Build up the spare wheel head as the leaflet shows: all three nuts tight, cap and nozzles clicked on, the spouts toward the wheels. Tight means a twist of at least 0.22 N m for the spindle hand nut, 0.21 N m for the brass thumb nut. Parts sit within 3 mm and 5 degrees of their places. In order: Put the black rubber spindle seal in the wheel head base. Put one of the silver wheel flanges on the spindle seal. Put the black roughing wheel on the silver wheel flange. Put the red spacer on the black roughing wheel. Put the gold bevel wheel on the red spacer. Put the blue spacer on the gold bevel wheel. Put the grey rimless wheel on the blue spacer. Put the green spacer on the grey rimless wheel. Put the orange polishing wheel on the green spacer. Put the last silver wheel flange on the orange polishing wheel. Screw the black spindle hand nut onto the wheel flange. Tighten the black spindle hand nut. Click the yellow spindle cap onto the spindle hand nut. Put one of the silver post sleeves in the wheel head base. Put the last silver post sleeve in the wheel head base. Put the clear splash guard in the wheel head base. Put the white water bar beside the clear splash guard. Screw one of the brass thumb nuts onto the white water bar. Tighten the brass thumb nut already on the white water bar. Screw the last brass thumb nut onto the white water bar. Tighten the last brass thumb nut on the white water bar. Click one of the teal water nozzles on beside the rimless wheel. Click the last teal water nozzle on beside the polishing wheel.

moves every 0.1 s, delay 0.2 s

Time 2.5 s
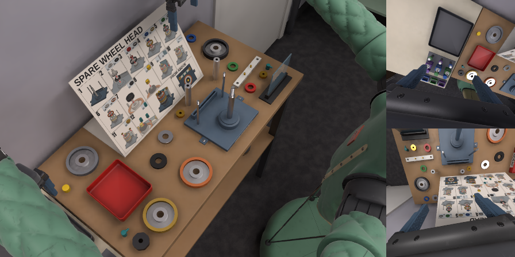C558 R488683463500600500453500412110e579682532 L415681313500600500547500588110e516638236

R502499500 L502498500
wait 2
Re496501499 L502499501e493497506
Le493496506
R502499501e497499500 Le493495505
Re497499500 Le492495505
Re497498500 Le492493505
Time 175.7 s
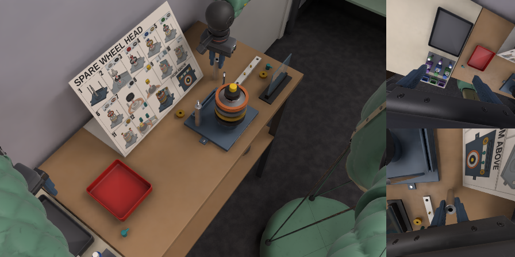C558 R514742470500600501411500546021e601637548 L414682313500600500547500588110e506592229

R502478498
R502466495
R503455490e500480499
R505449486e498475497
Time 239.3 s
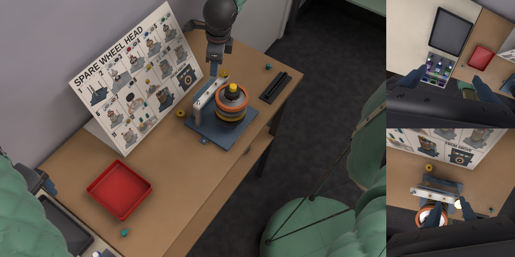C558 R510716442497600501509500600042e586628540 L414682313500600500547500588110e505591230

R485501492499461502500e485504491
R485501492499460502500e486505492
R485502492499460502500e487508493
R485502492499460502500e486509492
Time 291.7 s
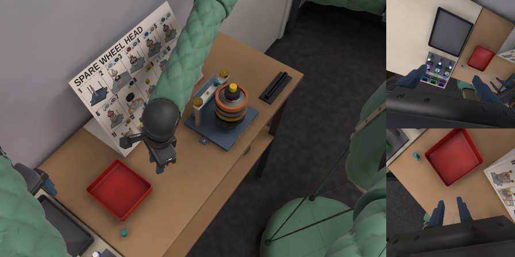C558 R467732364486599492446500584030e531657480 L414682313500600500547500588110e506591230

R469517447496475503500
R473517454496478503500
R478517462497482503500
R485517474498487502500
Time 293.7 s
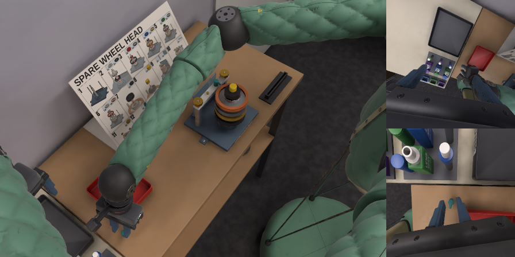C558 R446751326490597477408500539026e522673442 L414682313500600500547500588110e506591230

R502501501500499500500
R503506501500498500500
R503511501499498501500
R502514501499498501500
R502513502
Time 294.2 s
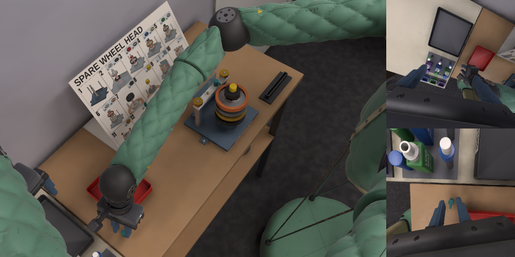C558 R446753326491597476407500537026e523674442 L414682313500600500547500588110e506591230

R502508500500499500474
R502503500
hold
hold
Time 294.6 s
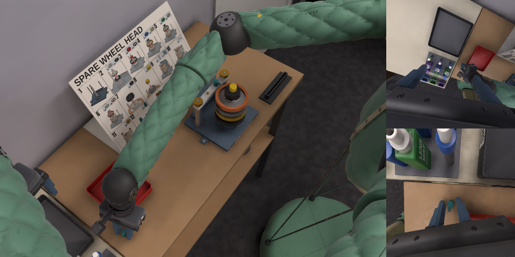C558 R446758326491596475407500535022e523677442 L414682313500600500547500588110e506591230

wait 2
R501495500
R502490501500501500500
R505482503500502500500
R510475506500504500500
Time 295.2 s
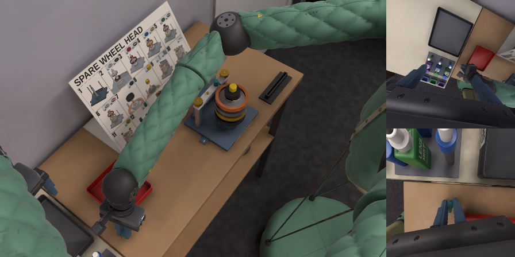C558 R446758326491596475407500536014e523677442 L414682313500600500547500588110e506591230

R519469511500508500500
R528466516500512500500
R534466522500515500500
R539466526500517499500
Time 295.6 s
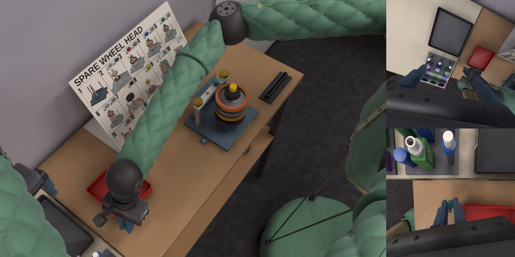C558 R450748329489596476409500542014e523671448 L414682313500600500547500588110e506591230

R539469531500519499500
R538472536500520499500
R533476540500519499500e512485536
R531480545501519499500
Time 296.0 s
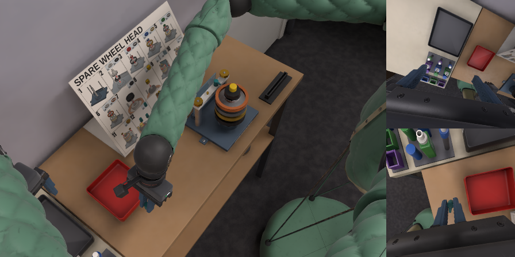C558 R466734340483596480423500564014e526662466 L414682313500600500547500588110e506591230

R528484550501519499500
R525487555500519499500
R523489557500519500500
R524490558500520500500
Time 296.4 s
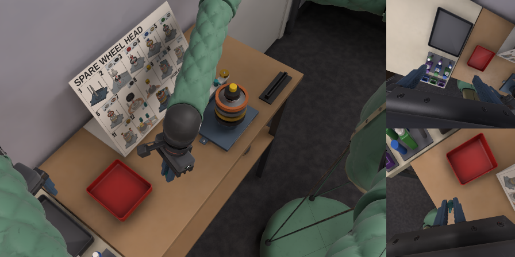C558 R478726359478596485444500583014e534655485 L414682313500600500547500588110e506591230

R524491559501520499500e530495543
R523491558501519499500e531494540
R523490558501519500500e534495540
R524490558500520500500e536495538
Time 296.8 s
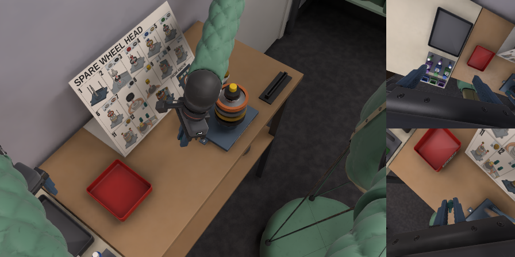C558 R488722384475596492470500595014e546653506 L414682313500600500547500588110e506592230

R524491558500520499500e538496537
R523492556500518499500e538496533
R520494548501516499500
R516498538501513500500
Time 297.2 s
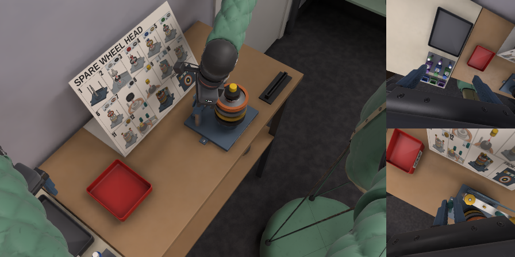C558 R497718409474596499499501600014e563650524 L414682313500600500547500588110e506592230

R511502526501509500500
R508505517500505500500
R504504507500502500500
R502503503500501500500
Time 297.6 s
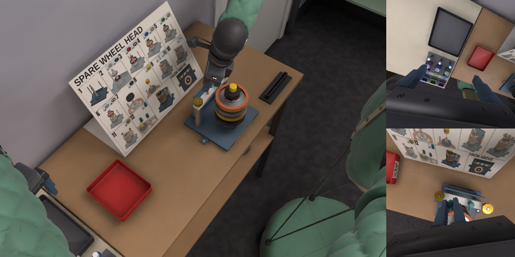C558 R504717426474596505519500598014e576649534 L415682313500600500547500588110e506592230

hold
hold
hold
R502500500500501500500
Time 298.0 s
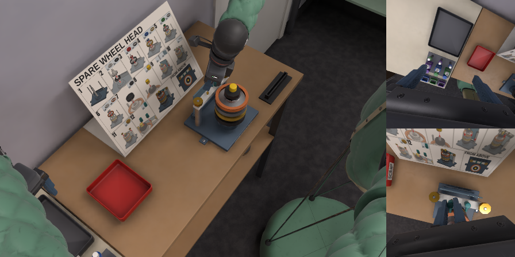C558 R505719428475597505521500598014e578650535 L414682313500600500547500588110e505592230

R501502500500503500500
R501505501500507500500
R501508501500509500500
R502509501500508500500
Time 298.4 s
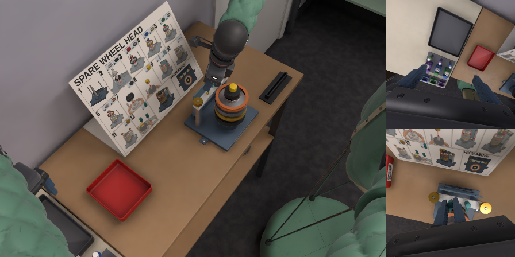C558 R505720428475597506524500597014e578651535 L414682313500600500547500588110e506592230

R502509501500507500500e494506495
R502508501
R502507500
R502507500
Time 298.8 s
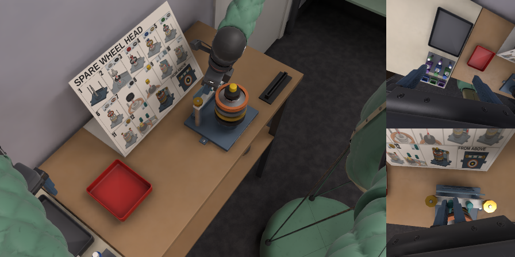C558 R505724428476597509535500594014e576654534 L414682313500600500547500588110e506592230

R500508501
R500508501
R500507501
hold
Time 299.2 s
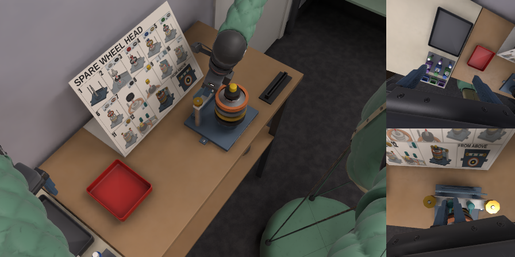C558 R505727428476597509535500594014e576655534 L415681313500600500547500588110e505592230

hold
R501501501
R501498501500500500515
R501498501500500500509
hold
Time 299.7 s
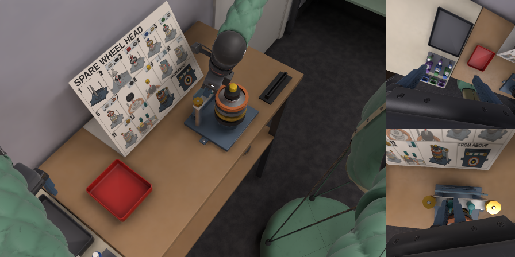C558 R505727428476597509535500594014e576656534 L414682313500600500547500588110e505592230

hold
R502498500
hold
hold
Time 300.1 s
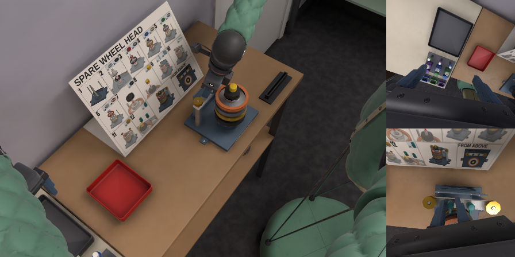C558 R505727428476597509535500594023e576655534 L414682313500600500547500588110e506592230

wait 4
R501499500
hold
hold
hold
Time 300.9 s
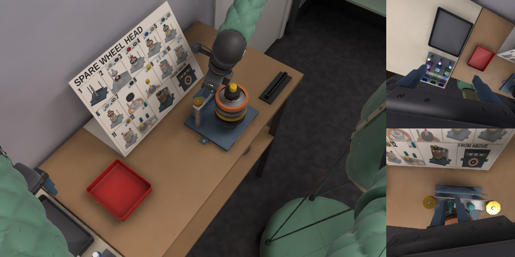C558 R505727428476597509535500594023e576655534 L414682313500600500547500588110e506592230

R503495500
R504489500
R506482499
R509476498500500500503
R510474497e499486501
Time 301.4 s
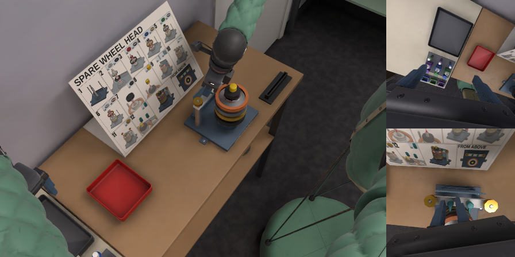C558 R505724428476597509535500594023e576655534 L414682313500600500547500588110e506592230

R510475496500500500510e498486500
R512476493e496488498
R515477490500501500509
R520476486
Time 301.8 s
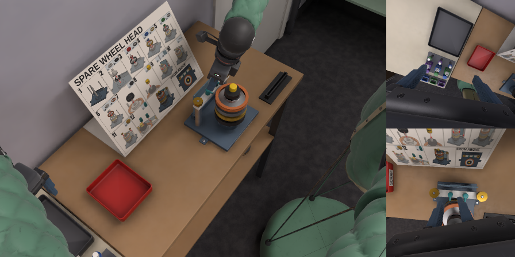C558 R509714426476597509535500594033e577649535 L414682313500600500547500588110e506592230

R524473483500500500513
R529471479
R533469476500500500514e486482489
R536467473
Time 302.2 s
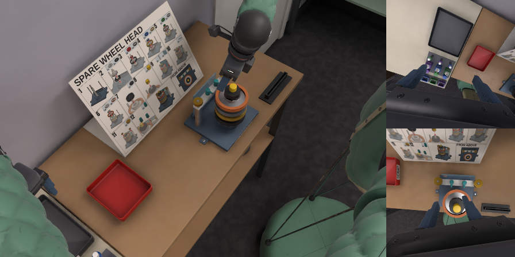C558 R518703420476597509536500593055e575643533 L414682313500600500547500588110e506592230

R537467473500500499508
R533471476
R526477481500500500503
R519484488
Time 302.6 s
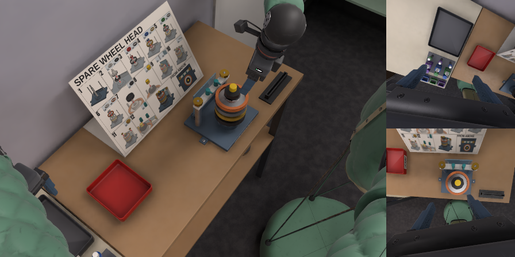C558 R533690409476597509535500593077e568634528 L414682313500600500547500588110e506592230

R512490493
R507495497
hold
hold
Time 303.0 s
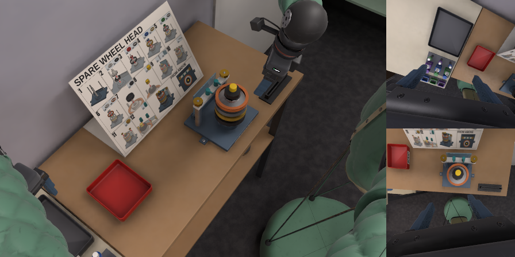C558 R539684404475596510536500593080e564629523 L414682313500600500547500588110e505592230

hold
hold
hold
hold
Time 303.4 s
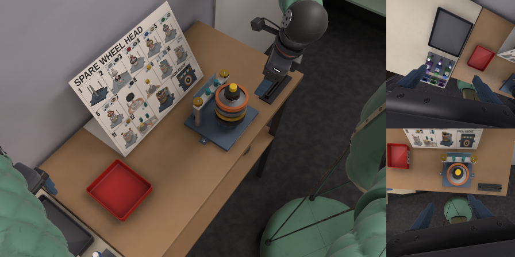C558 R539684404476597509536500593080e563629523 L414682313500600500547500588110e506592230

hold
hold
hold
hold
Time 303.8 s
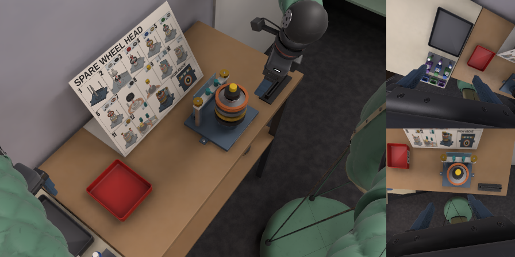C558 R539684404476597510536500593080e563629523 L414682313500600500547500588110e506592230

done
